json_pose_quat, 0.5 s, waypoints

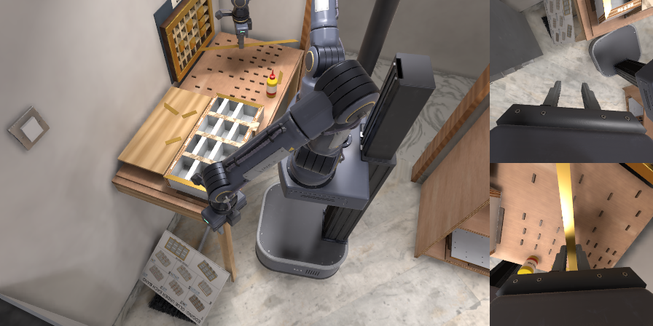R 409 -430 1003, 3 -8 -100, 32 -94 9, 17. L 279 424 1052, 0 -1 -100, -58 -81 1, 40. Base. Camera 151 770 1879, 12 -55 -83, -98 -19 -2
{"right": {"position": [0.409, -0.430, 1.003], "rotation": [0.043, 0.986, 0.161, 0.009], "gripper": 0.017}, "left": {"position": [0.279, 0.424, 1.052], "rotation": [0.004, 0.952, -0.307, 0.000], "gripper": 0.040}, "base": [0.000, 0.000, 0.000]}

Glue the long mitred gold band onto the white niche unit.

{"right": {"position": [0.411, -0.429, 1.004], "rotation": [0.043, 0.999, -0.032, -0.001], "gripper": 0.012}}
